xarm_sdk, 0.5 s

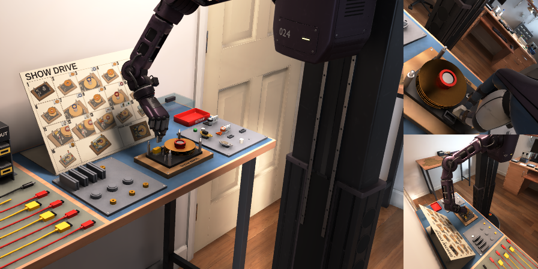R 173 -438 77, 1 1 -100, -15 99 1, 0, tips 13 33 104, 14 47 105, 5 38 52, -9 35 47, -18 35 43. Base. Camera 1024 763 754, -59 -69 -41, -78 63 6
arm.set_servo_cartesian([173.1, -438.3, 77.2, 179.5, 0.7, -171.5])
arm.set_gripper_position(0)
arm.move_thumb(12.7, 33.2, 103.8)
arm.move_index(14.2, 46.9, 104.8)
arm.move_middle(5.1, 37.7, 52.4)
arm.move_ring(-8.8, 35.5, 46.9)
arm.move_little(-18.4, 34.7, 42.5)
base.move(0.0, 0.0, 0.0)

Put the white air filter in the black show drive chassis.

arm.set_servo_cartesian([172.7, -438.2, 67.2, 179.7, 0.9, -171.5])
arm.move_thumb(14.4, 43.1, 100.1)
arm.move_index(15.5, 36.9, 101.0)
arm.move_middle(5.1, 37.7, 52.7)
arm.move_ring(-8.5, 35.2, 47.0)
arm.move_little(-18.0, 34.7, 42.5)
base.move(0.1, -0.1, 0.0)
